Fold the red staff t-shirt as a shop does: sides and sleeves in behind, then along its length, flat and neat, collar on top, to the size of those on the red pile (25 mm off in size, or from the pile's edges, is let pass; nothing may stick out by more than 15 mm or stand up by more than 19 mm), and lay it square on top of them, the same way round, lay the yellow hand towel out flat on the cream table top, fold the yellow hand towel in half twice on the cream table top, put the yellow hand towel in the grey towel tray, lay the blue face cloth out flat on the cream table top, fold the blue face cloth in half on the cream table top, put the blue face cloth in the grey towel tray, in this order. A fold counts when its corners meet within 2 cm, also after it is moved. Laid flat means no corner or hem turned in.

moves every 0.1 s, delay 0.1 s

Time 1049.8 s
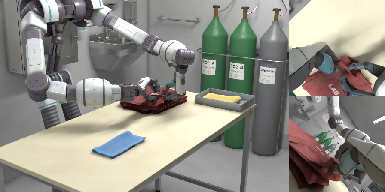C517 R517663796562563547518430569031t521532653i530583654m506584654e371638741 L532665794436561546450421536001t521456655i529433656m506435657e517611886

hold
Rt500503500i500498500m500497500
R499499501500501500500t500504500i500496500m500496500
Rt500504500
Rt500504500i500496500m500496500
Rt500503500i500496500m500496500
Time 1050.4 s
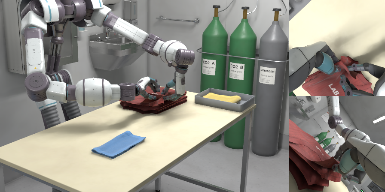C517 R516662797562563547519430569024t521536653i530580654m506580654e371638741 L532665794436561546451421536001t521456655i529433656m506435657e517611886

Rt500503500i500496500m500496500
Rt500503500i500496500m500496500
Rt500503500i500496500m500496500
Rt500504500i500496500m500496500
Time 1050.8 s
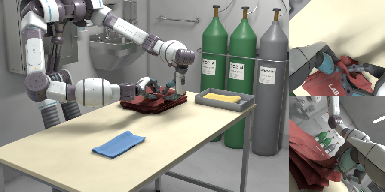C517 R516663797562563547519430569015t522540653i530575654m506575654e371638741 L532665794436561546451421536001t521456655i529433656m506435657e517611886

Ri500495500m500496500
Rt500504500i500495500m500496500
Rt500504500i500495500m500496500
Rt500504500i500495500m500496500
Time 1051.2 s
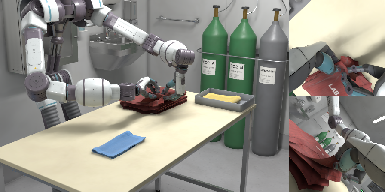C517 R516663797562563547519430569004t522544653i530569655m506569654e371638741 L532665794436561546450421536001t521456655i529433656m506435657e517611886

Rt500504500i500495500m500496500
Rt500504500i500494499m500496500
Rt500505500i500494499m500495500
Rt500507499m500495500
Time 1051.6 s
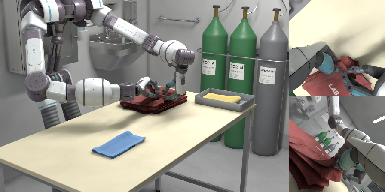C517 R516663797562563547519430569000t522546654i530565655m506565654e371638741 L532665794436561546450421536001t521456655i529433656m506435657e517611886

Rt500509498i500493498m500498499
Rt501517495i499488496m500496498
Rt502522492i499485494m501494496
Rm501493497
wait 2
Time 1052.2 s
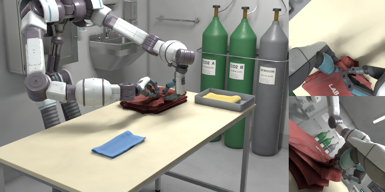C517 R516663797562563547519430569000t522547654i531564655m506563655e371638741 L532665794436561546450421536001t521456655i529433656m506435656e517611886

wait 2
L500500499
L501501499t502483494i500509496m500505496
L501502499t501498498i501496499m500491499
L502502499t500510499i501485500m500484499
L502502498t500514499i500484500
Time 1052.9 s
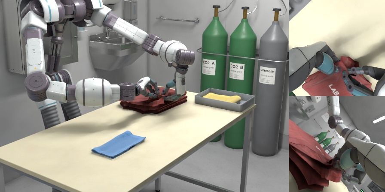C517 R516663797562563547519430569000t522547654i531564655m506563655e371638741 L532665793436561546451421536003t521455654i529431655m505432656e517611886

L502503498t500514500i500487500m500488499
L501503499t500506500i500495499m500494499
L501503499t500501500
L502502499
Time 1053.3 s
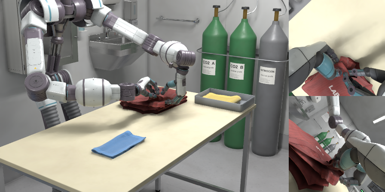C517 R516663797562563547519430569000t522547654i531564655m506563655e371638741 L533666793435561546451421536033t521469653i530415655m506416654e516611885

L502501499
L503500497
L505500496
L507499495
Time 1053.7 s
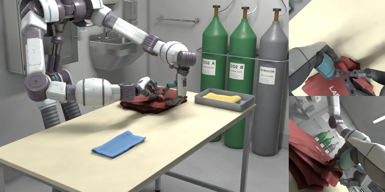C517 R516663797562563547519430569000t522547654i531564655m506563655e371638741 L534667792435561546451421536033t521469653i530415654m506416654e516610883

L508499494
L509499493
L509499493
L507499494
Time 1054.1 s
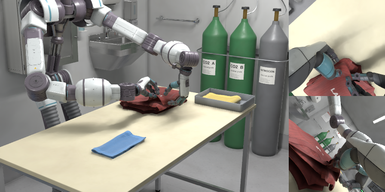C517 R516663797562563547519430569000t522547654i531564655m506563655e371638741 L538667790435561546451421535032t521469653i530415654m506416654e516609879

L506500496
hold
hold
hold
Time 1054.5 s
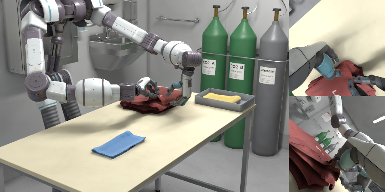C517 R516663797562563547519430569000t522547654i531564655m506563655e371638741 L540666788435561546451421535032t521469653i530415654m506416654e516607876

hold
R499499500500500499500
R499497501499499498500
R498495502499499498500
R498493503500499497500
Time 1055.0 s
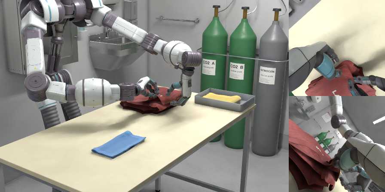C517 R516662797563562547517430570000t522547654i531564655m506563655e370638741 L540666788435561546451421536032t521469653i530415654m506416654e516607876

R497494504500499496500
R497493504500499496500 L500500500
R497491504499499496500
R497491504499499496500
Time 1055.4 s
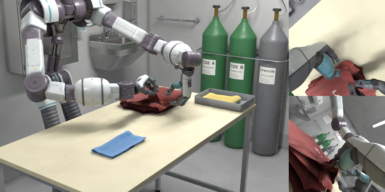C517 R515659798565559547513430570000t522547654i531564655m506563655e369640742 L540666788435561546451421536032t521469653i530415654m506416654e516607876

R497491505500499495500
R496491505500499495500
R496491505499499495500
R497491504499498496500e498499499
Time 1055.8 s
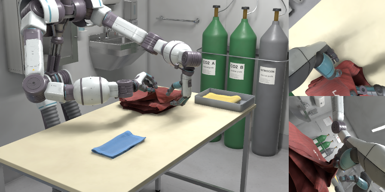C517 R514655800568555548507430571000t522547654i531564655m506563655e367641743 L540666788435561546451421536032t521469653i530415654m506416654e516607876

R497492504500498496500e498499499
R497492503500499496500
R497494503500499496500
R498494503500499497500
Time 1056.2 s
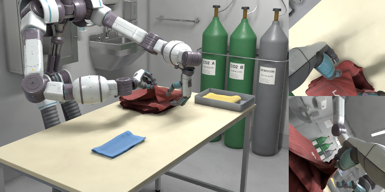C517 R512651802571551549501430572000t522547654i531564655m506563655e366641742 L540666788435561546451421536032t521469653i530415654m506416654e516607876

R498495503500499498500
R499496502499500498500
hold
hold
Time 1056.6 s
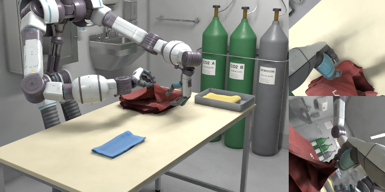C517 R512649803572549549498431572000t522547654i531564655m506563655e366642743 L540666788436561546450421536032t521469653i530415654m506416654e516607876

R500500500
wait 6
L499500499499500499500t500498500m500501500
L496499499498500498500t500495500i500504500m500504500
L493499499498500498500t500492500i500507500m500508500
L491499499498500497500t500490500i500510500m500510500
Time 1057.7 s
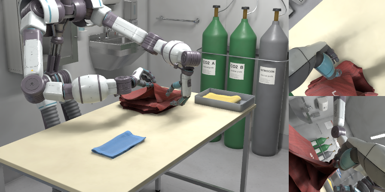C517 R512648803573549549498431572000t522547654i531564655m506563655e366642743 L539666787437563545449422537027t521465653i530418654m506418654e516608878

L489499498497500496500t500494500i500510500m500505500e502502512
L487499498497500496500t500496500i500504500m500505500e503503513
L486498498497500496500t500501500i500499500m500501500
L485500499497500496500t500496498i500502499m500502499
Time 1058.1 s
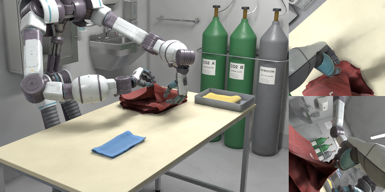C517 R512648803573549549498431572000t522547654i531564655m506563655e366642743 L534666786441568543445427540010t522458653i530427654m506427654e517610884

L486497498497500496500t500499500i500501500m500501500
L486499499497500496500t500499500
L487500501t500494499i500503499m500502500
L488500502499499499500t501487496i500508497m500505498
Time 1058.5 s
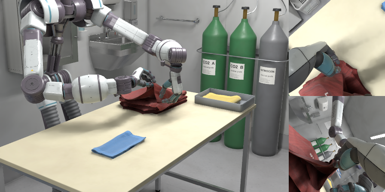C517 R512648803573549549498431572000t522547654i531564655m506563655e366642743 L529666786445574540440432543008t522456653i530427654m506428654e517612887

L489500503t500501500i500500501m500501500
L490502504t500503501i500497501
L490503505t500499500i500501500m500501500
L489505506t500504501i500499500m500499500
